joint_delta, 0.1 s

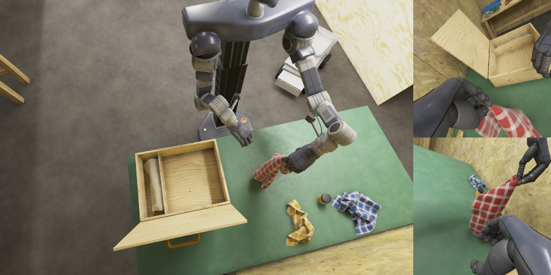R joints 23 9 -26 132 29 -101 -17, 373 -103 1063, 4 11 -99, 79 60 9, 40, tips 15 20 124, 21 74 125, 4 74 125, -13 75 121, -27 77 110. L joints 8 67 -30 66 65 -96 -32, 565 18 1167, -8 -8 -99, -34 94 -5, 0, tips 18 -50 121, 29 -56 126, 4 -49 123, -12 -48 121, -28 -50 109. Torso joints 696. Base. Camera 740 -374 2060, -38 10 -92, 25 97 0

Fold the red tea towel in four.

R501470502523450521528501t500500500i500500500m500499500r500500500l500500500 L497511506506495502526501t502477487i490519491m501505498r500500500l500500500
